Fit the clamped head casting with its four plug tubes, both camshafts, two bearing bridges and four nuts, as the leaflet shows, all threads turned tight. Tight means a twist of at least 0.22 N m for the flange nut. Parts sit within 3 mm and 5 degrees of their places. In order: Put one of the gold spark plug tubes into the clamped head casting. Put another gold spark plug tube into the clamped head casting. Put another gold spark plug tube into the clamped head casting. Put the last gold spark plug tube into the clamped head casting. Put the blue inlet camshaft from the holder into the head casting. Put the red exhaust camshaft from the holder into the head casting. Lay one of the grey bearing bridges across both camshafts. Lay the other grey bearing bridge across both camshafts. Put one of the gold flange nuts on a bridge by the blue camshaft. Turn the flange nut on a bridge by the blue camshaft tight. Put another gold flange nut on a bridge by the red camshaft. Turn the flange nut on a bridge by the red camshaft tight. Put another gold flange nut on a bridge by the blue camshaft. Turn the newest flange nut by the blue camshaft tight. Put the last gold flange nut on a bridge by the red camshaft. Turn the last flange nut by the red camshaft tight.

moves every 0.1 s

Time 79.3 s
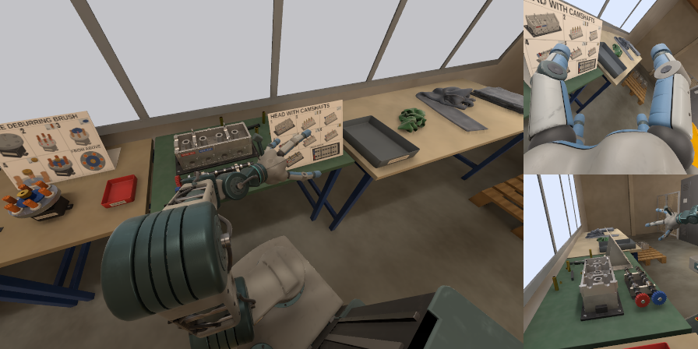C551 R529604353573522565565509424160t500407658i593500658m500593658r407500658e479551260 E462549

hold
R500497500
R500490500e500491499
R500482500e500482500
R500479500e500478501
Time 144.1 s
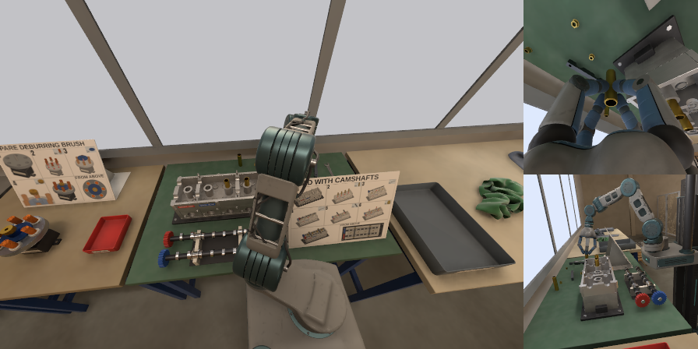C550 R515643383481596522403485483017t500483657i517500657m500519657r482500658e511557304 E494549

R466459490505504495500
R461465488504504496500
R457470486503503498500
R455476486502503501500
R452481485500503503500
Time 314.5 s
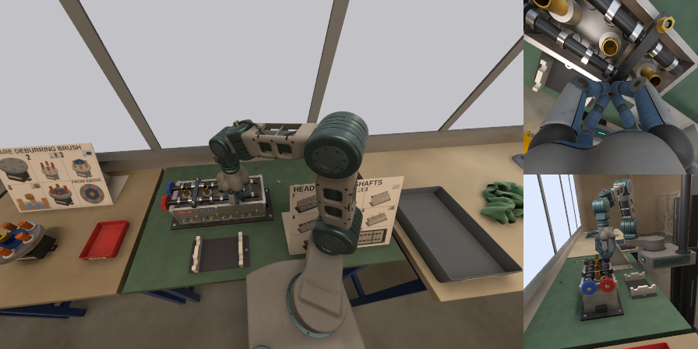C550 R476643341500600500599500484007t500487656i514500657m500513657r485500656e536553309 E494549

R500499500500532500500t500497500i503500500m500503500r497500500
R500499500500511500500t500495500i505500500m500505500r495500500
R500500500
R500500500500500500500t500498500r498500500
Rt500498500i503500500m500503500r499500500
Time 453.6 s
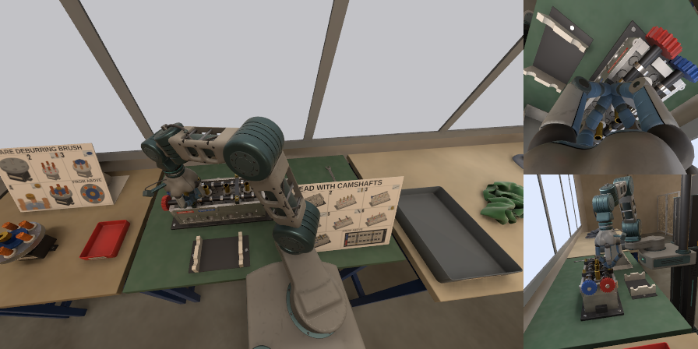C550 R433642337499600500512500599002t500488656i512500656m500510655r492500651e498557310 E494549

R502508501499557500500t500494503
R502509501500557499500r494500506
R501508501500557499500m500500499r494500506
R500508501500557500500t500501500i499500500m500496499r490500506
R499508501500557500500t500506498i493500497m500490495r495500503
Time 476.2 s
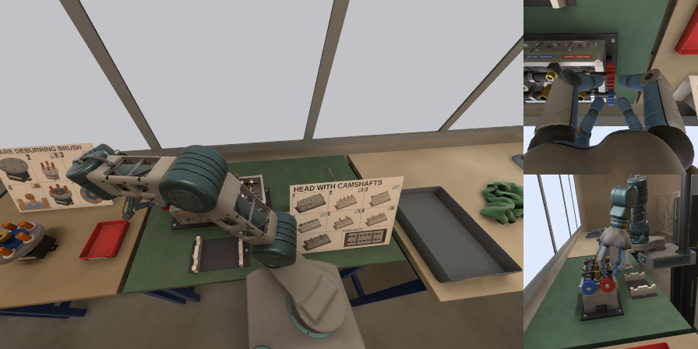C550 R405637335497596529423480560041t500470658i530500657m500530657r470500657e472563295 E494549

R501502498499500500500
hold
hold
hold
hold
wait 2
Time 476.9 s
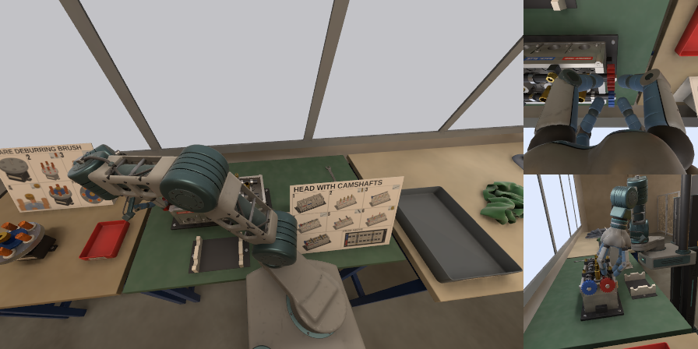C550 R406637335497596528423480560041t500470658i530500657m500530657r470500657e472562296 E494549

R500509502
R500518504500499500500
R500520505
R500517505t500503500i497500500m500497500r503500500
R499512503t500504499i496500499m500496499r505500499
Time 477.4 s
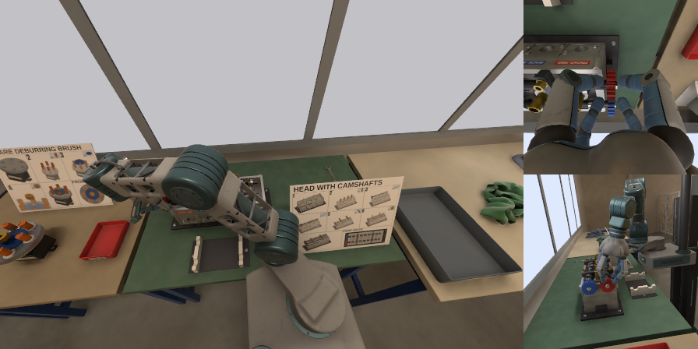C550 R405646337497596528422480560039t500471658i529500657m500529657r471500657e472564298 E494549

R500508503t500502500i498500500m500497500r502500500
Rt500504499i496500499m500496499r505500499
Rt500500501i500500501m500500501r500500501
Rt500499500
Rt500504501i497500501m500497501r504500501
R500500500t500505500i496500500m500496500r505500500
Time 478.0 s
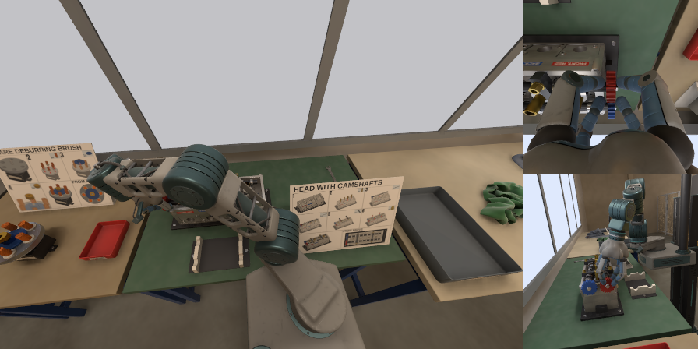C550 R405647337497596528422480560035t500473658i527500657m500527657r473500658e472565298 E494549

Ri495500500m500495500r506500500
Rt500506500i495500500m500495500r506500500
Rt500503499i497500499m500497499r504500499
Rt500506497i491500496m500492496r509500495
Rt500509495i486500493m500486493r514500492
Rt500510494i484500492m500485492r515500491
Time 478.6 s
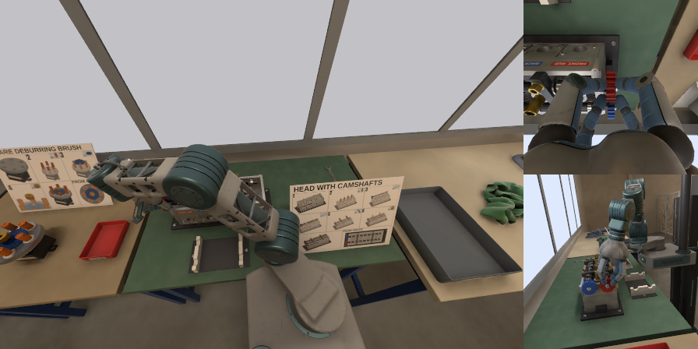C550 R405647337497596528422480560024t500479657i522500657m500522657r479500657e471565298 E494549

Rt500509495i485500493m500486493r514500493
Ri486500493
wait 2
R500499501496500500500
R500498502493500499500
R500498502495500499500
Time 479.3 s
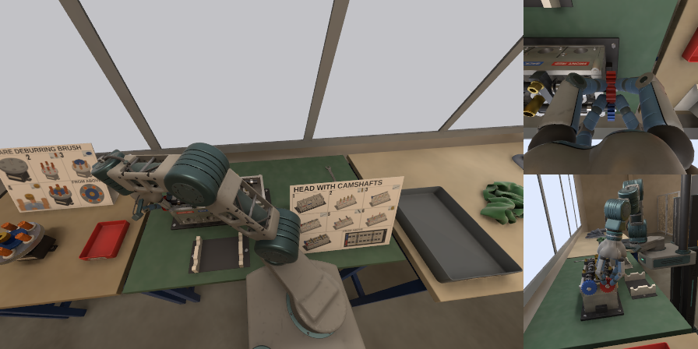C550 R405647338498598522422485561023t500480656i522500657m500522657r480500657e471565300 E494549

R500499500t500506497i489500495m500490495r510500495
Rt500502499i496500498m500497498r504500498
Rt500499500i501500500m500501500r499500500
Rt500497500i503500500m500503500r497500500
Rt500495500i505500500m500505500r495500500
hold
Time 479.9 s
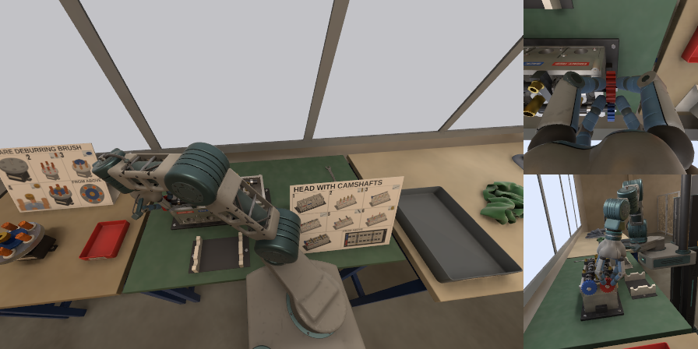C550 R405647338498598522422485561029t500476657i525500657m500525657r476500657e471565301 E494549

hold
Rt500498500m500501500r497500500
hold
Rt500498500i501500500
Rm500501500
Rt500499501m500501501
hold
R500498500
R501488498
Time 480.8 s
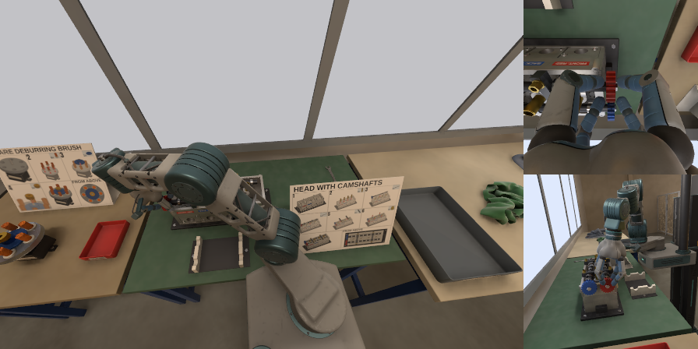C550 R405646338498598521422485561038t500472658i528500657m500529658r472500657e471565301 E494549

R502478497500498501500t500494500i506500500m500506500r494500500
R505471505500489502500t500489500i511500500m500511500r488500500
R510468517501479503500
R515466529502472503500r493500500
R516466534503468503500
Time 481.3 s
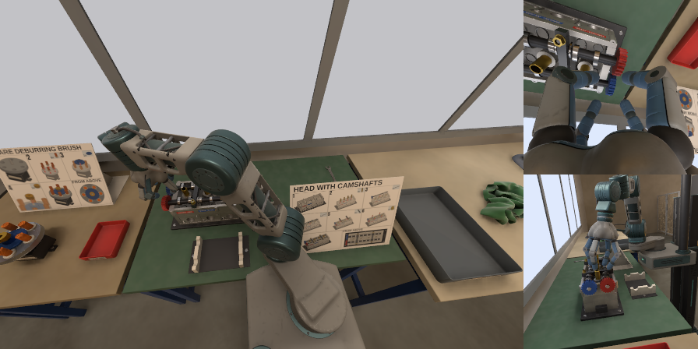C550 R409629346486597521407480531059t500461658i539500657m500539658r461500657e482560303 E494549

R515469532504469502500
R513472527505474501500
R510478520504480501500
R507486513503485501500
R504493509502490500500
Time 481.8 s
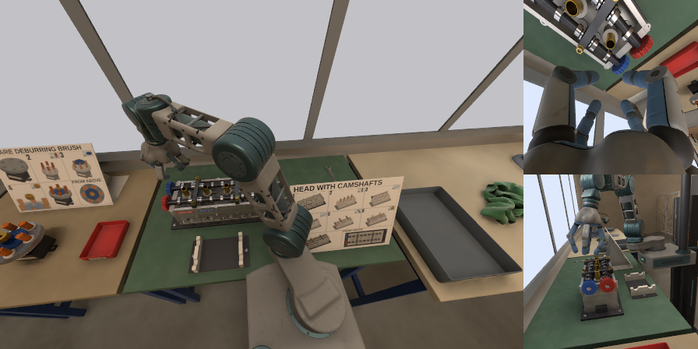C550 R415618357476595520403477492060t500461658i539500657m500540658r461500657e493557309 E494549

R501498505502493500500
R500501502
hold
hold
hold
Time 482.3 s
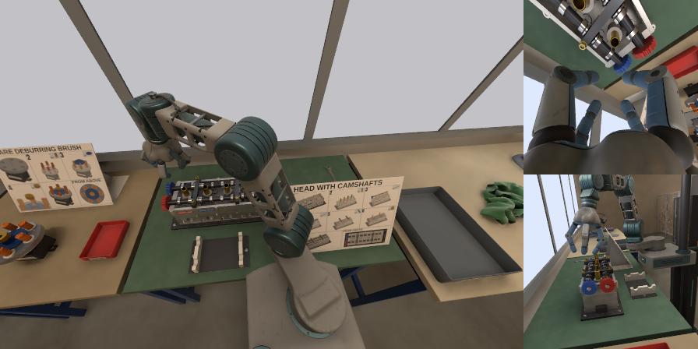C550 R415618358475595520404477485060t500461658i539500657m500540658r461500657e494557310 E494549

hold
hold
hold
hold
hold
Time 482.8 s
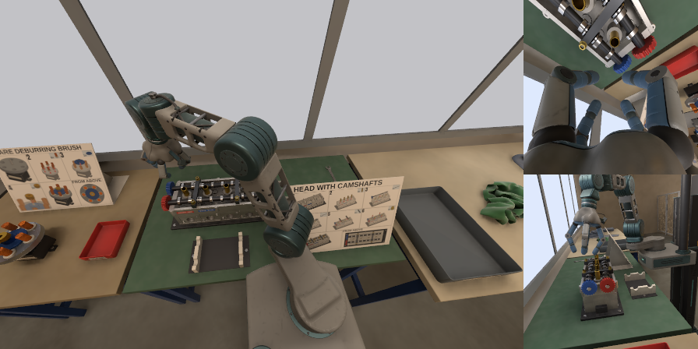C550 R415618358475595520404477485060t500461658i539500657m500540658r461500657e494557310 E494549

done
